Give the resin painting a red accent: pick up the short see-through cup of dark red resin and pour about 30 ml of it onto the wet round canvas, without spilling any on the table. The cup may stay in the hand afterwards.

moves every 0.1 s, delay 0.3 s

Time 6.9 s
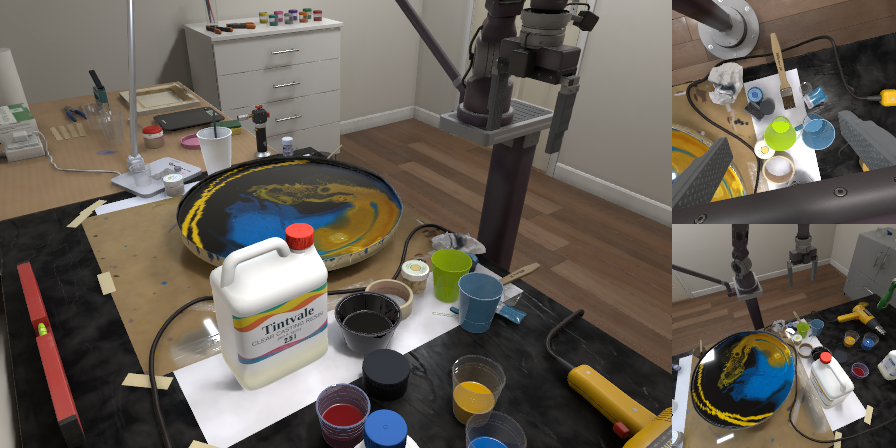C531 R575576452500600500555500416110e580481508

hold
R495503497500499500500
R487507492500497501495
R476514484499495501500
R466519477498494502492
R459523473497492503500
R456525470497491504500
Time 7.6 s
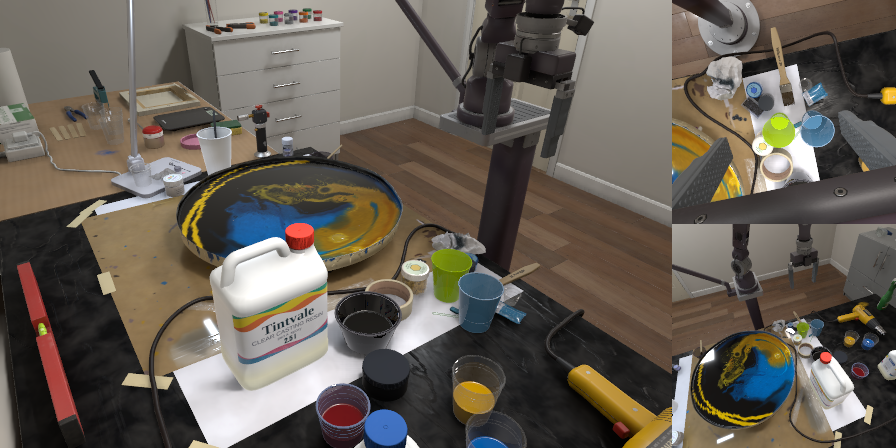C531 R570579449499600500558500419105e578483504

R455526468496491505500
R455526467494491506495
R456527466493491507500
R458527464492492508500
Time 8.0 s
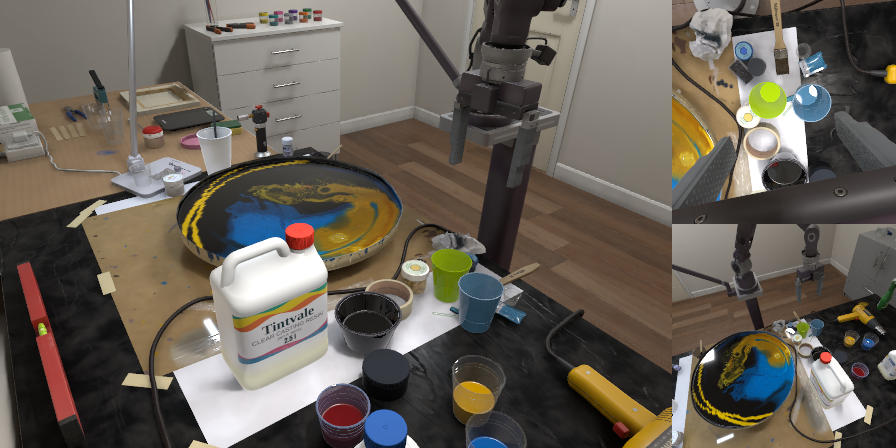C531 R556587439496600497566500425102e573488495

R460528463490492509500
R461530461489492509495
R464531460487493510500
R468532458486493511500
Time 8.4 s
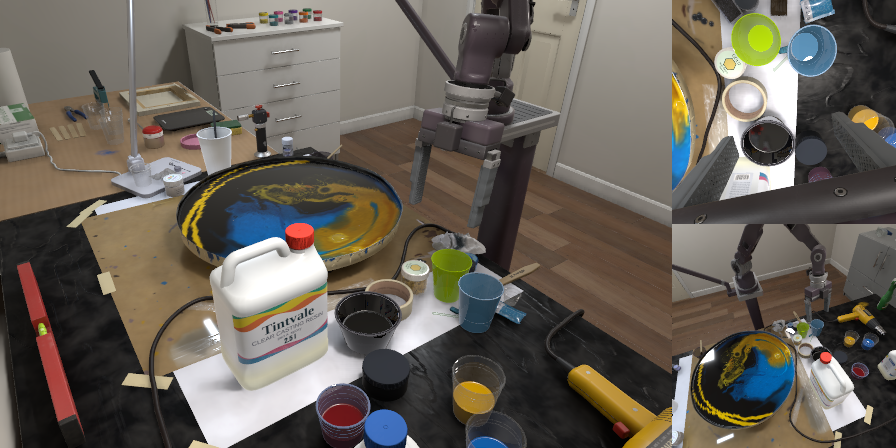C531 R538598425488598487574500433097e565497484

R472533457484494512500
R475533457483496512497
R479533459482497512500
R481532461482498513500
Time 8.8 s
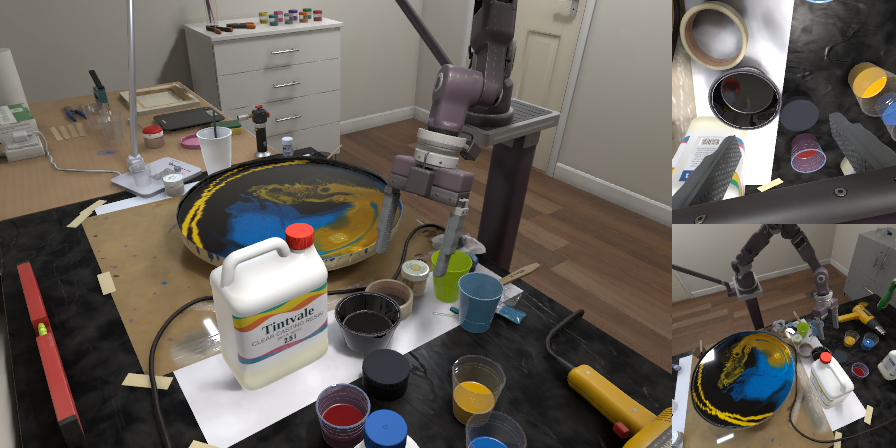C531 R523613407476591467581500441092e563511470

R482530463483500513500
R483527466483503512500
R486523473486504510500
R490517480489503508500
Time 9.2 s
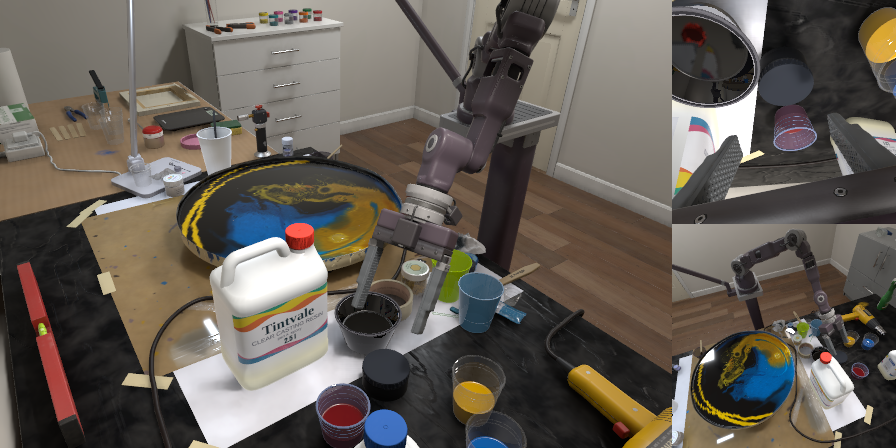C531 R514627391464577447582500443089e575534456

R494510489493502505500
hold
R500501498499501501500
R501499499
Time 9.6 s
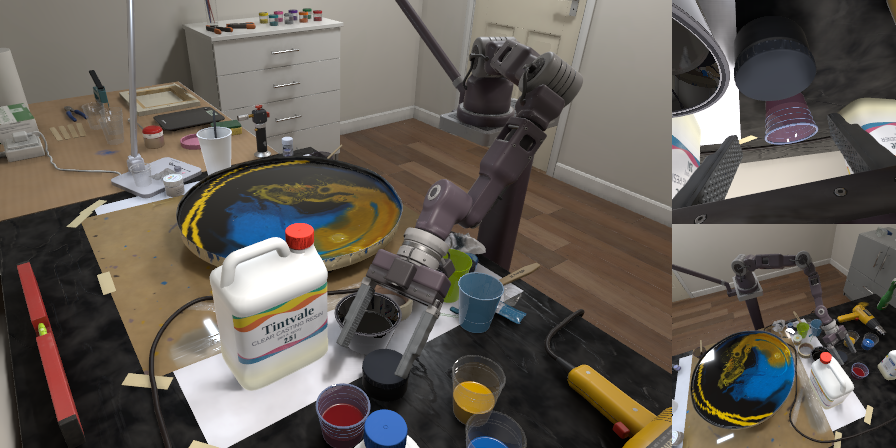C531 R510634383454565439580500440089e582552451

hold
R499501499
R495505494
R492510487500500500497
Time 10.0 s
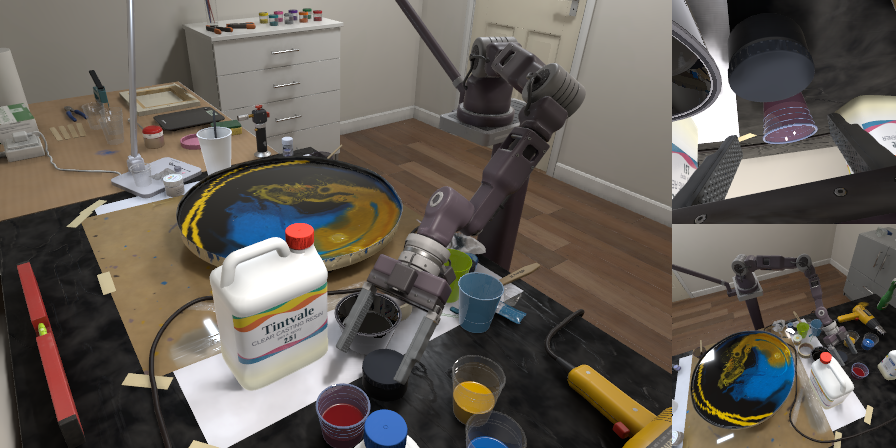C531 R510635383453563438579500439089e584556451

R488516482
R486518479
R485519479499500501497
R486518481
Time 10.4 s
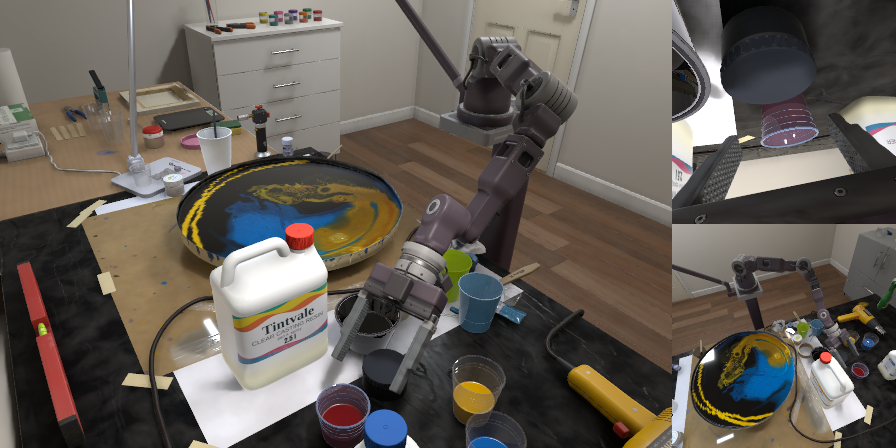C531 R508637379453563438579500439089e582559451

R489516485499499500497
R491512488
R494506493500500500497
R498502497500500500500
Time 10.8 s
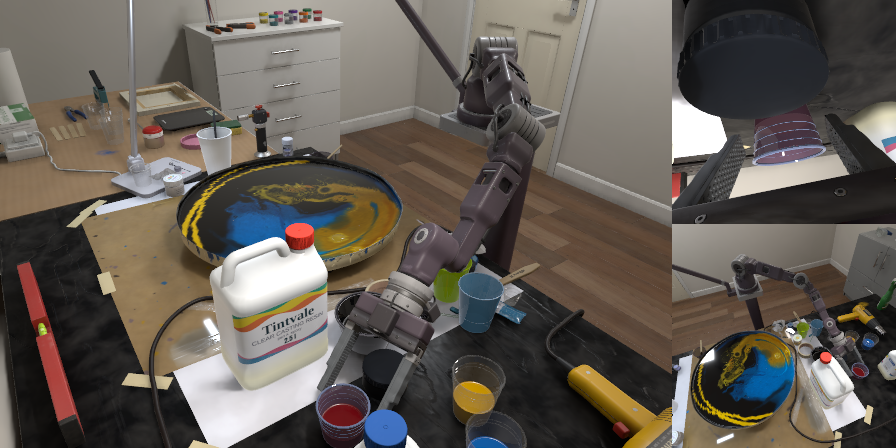C531 R502645371452563438579501439079e572573453

R500500499500500500497
hold
R500500500500500500497
hold
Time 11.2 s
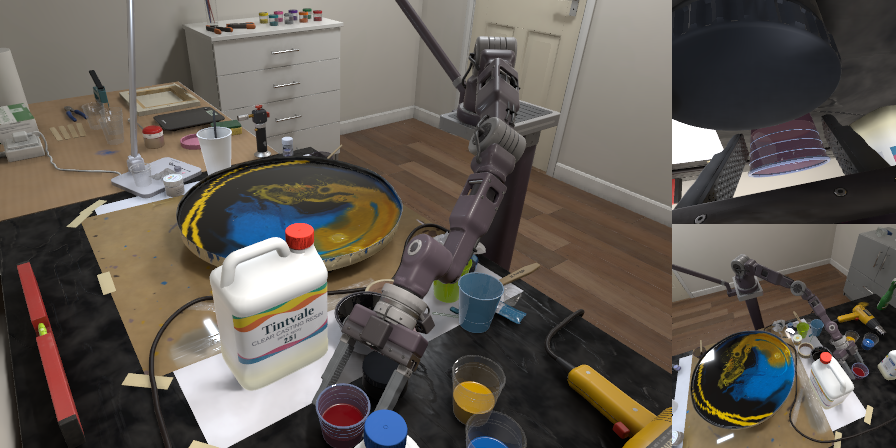C531 R500647369453563438579500439074e566579455

R500500500500500500497
hold
R500499500500500500497
hold
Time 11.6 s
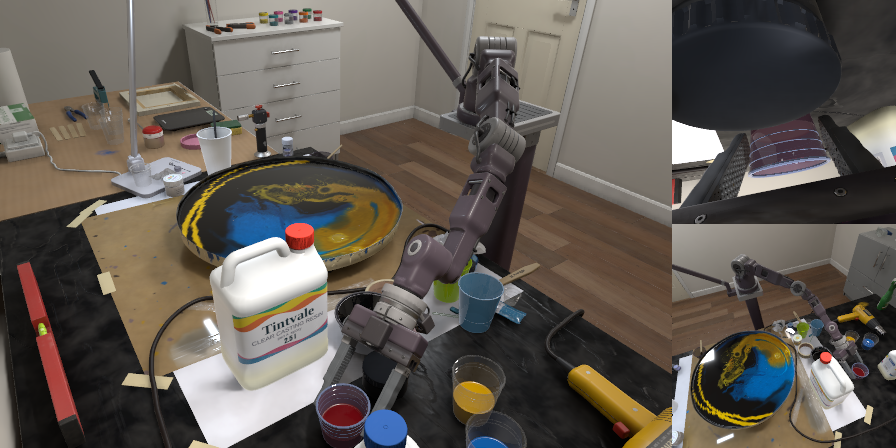C531 R500647369453563438579500439068e566579455

R500500500499500500497
hold
R500500500500500500500
R500500500500500500497
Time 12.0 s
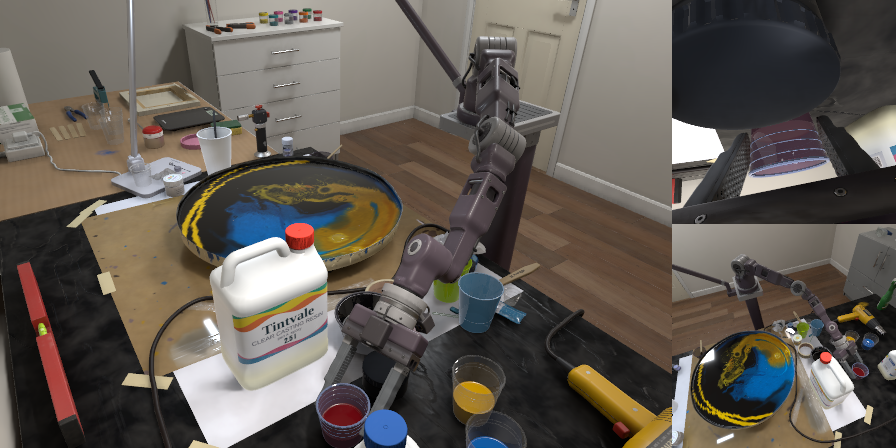C531 R500647369453563438579500439067e566579455

hold
hold
R500498500
R500491500
R499482499
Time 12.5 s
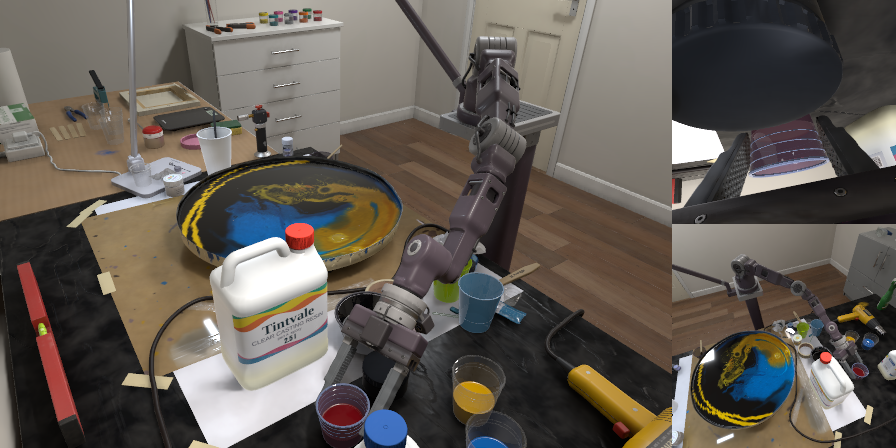C531 R500647369453562438579500439066e567579455

R497468498
R495456498501501500500
R493448498501502500500
R491444498
